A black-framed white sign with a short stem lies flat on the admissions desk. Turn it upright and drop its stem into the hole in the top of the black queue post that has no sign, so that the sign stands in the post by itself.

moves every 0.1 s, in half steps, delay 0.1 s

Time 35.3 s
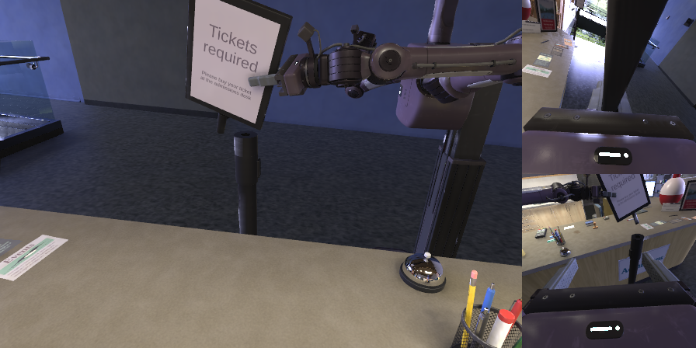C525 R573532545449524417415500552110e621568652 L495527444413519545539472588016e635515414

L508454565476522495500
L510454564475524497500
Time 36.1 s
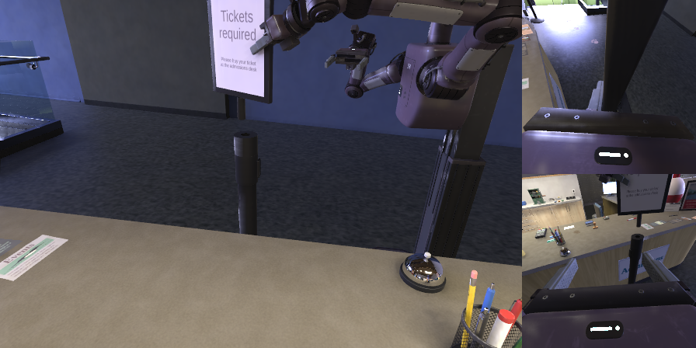C525 R573532545449524417415500552110e621568652 L498515472438551560569499573016e622493427

L509538515
L508534505
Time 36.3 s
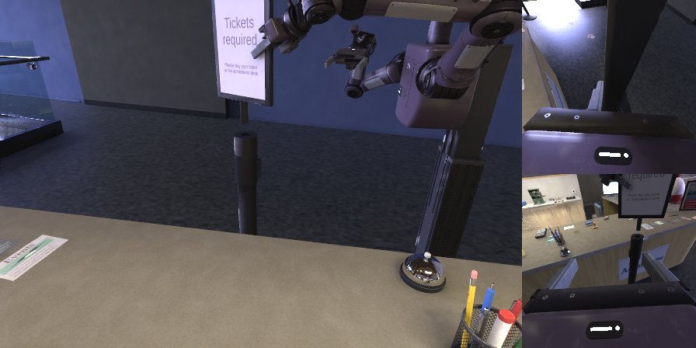C525 R573532545449524417415500552110e620568652 L498519474439552560570500571016e621493427

L507518503
L507506503
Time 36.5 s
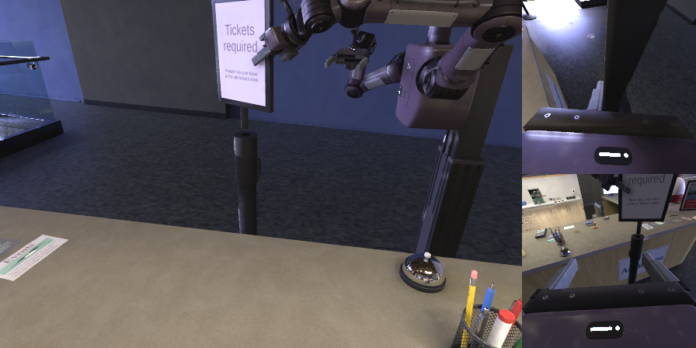C525 R573532545449524417415499552110e620568652 L499523474439552560570499572016e622494426

hold
hold
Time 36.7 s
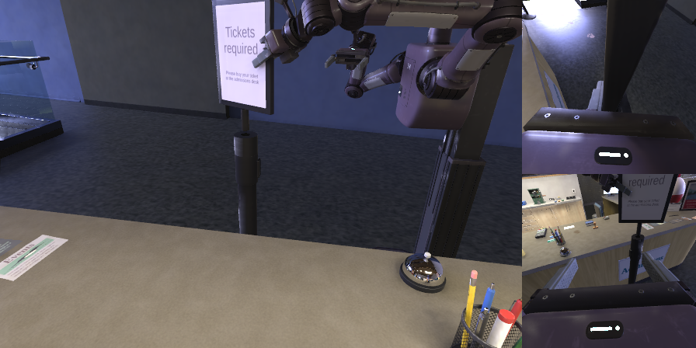C525 R573532545449524417415500552110e620568652 L499523474439552560570499572016e622494426

L504494502502500503500
hold
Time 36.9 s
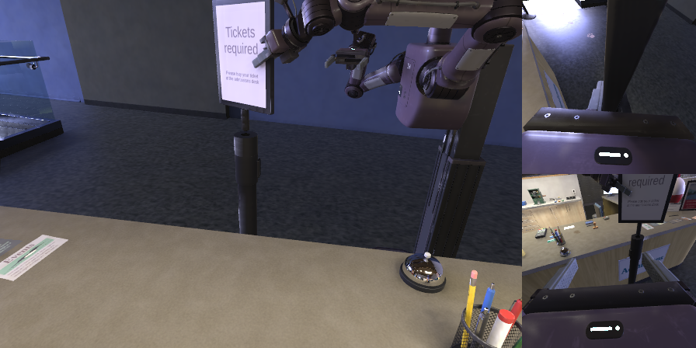C525 R573532545449524417415500552110e620568652 L499523475439552560570500572016e622495426

hold
L505500501502500503500
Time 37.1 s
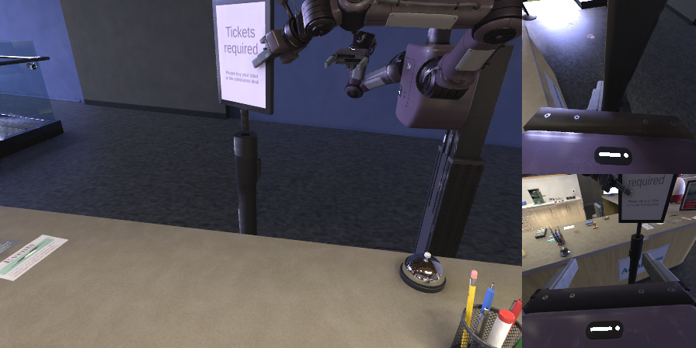C525 R573532545449524417415500552110e620568652 L499523474439552560570500571016e622495426

L505504501
L506506499502500503500
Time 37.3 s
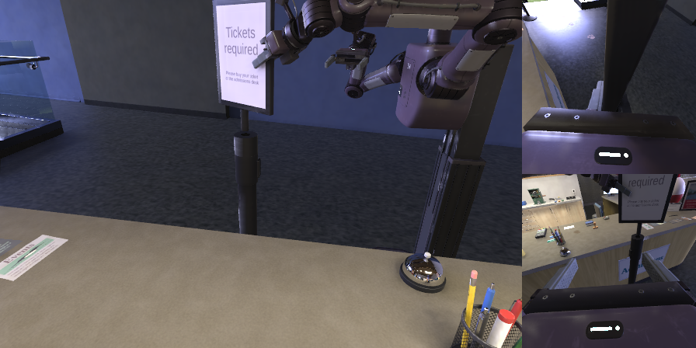C525 R573532545449524417415500552110e620568652 L499524474438551560570500572016e622495425

L506506499
L505506501
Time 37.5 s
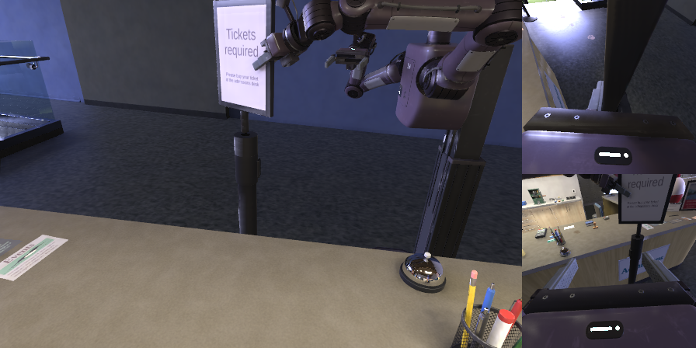C525 R573532545449524417415500552110e620568652 L499525474438551560570500572016e622496425

L504506502
L504506502
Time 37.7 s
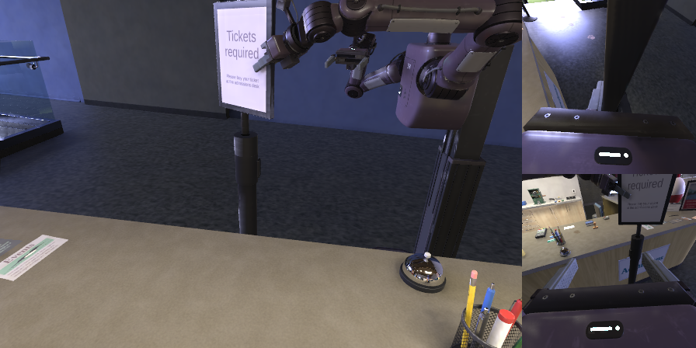C525 R573532545449524417415500552110e620568652 L499526474438551560570500572016e622496424

L504506502
L505506501
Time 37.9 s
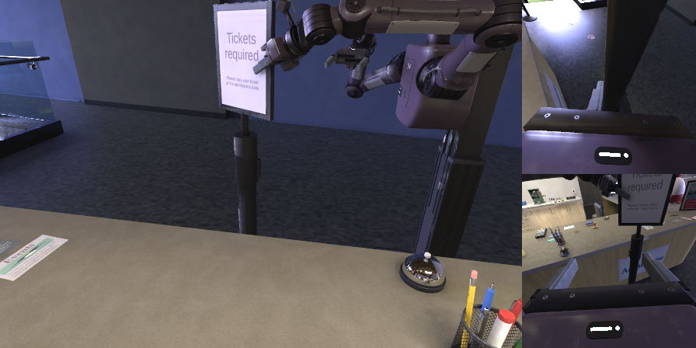C525 R573532545449524417415500552110e620568652 L499527474438551560570500572016e622497424

L505506501
L504506502
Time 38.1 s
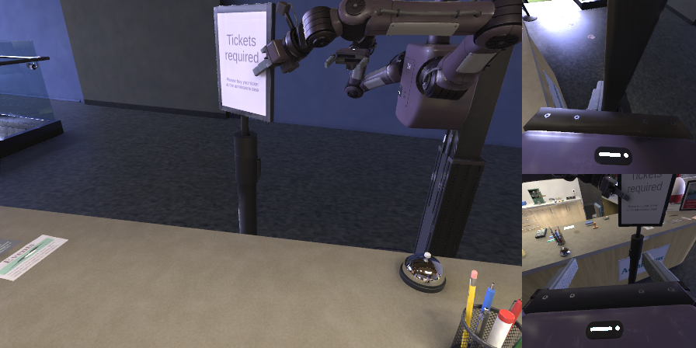C525 R573532545449524417415500552110e620568652 L499529474438551560570500572016e622497424

L504506502
L504508502
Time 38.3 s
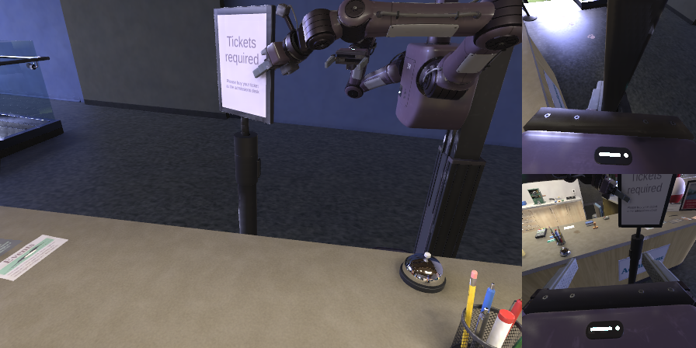C525 R573532545449524417415500552110e620568652 L499530474438551560570500572016e622498424

L504506502
L504506500
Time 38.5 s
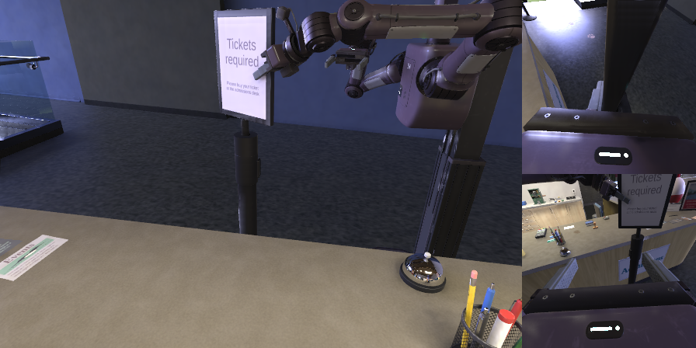C525 R573532545449524417415500552110e620568652 L499531474438551560570500572016e622498423

L504506500
L504506502
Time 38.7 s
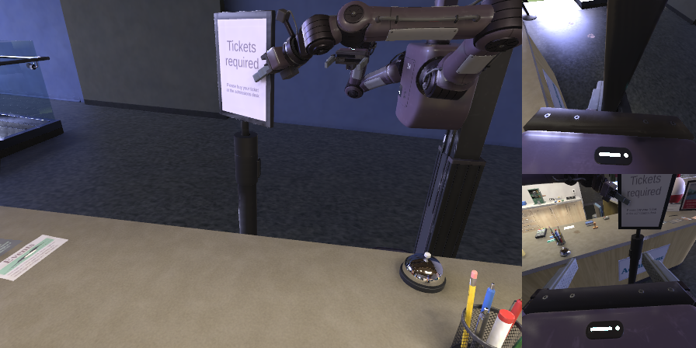C525 R573532545449524417415500552110e620568652 L499533474438551560570500572016e622499423

L504506502
L504506502
